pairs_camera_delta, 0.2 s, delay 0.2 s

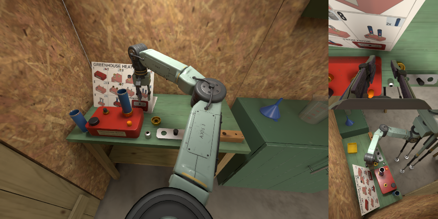R -117 -72 691, 0 74 67, 100 5 -6, 40. Base. Head 5 43. Camera 1354, 0 -74 -68

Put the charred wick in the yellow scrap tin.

position x=-87 y=-34 z=+10 rotation rx=+0.6 ry=+0.1 rz=-0.1 grip=-3
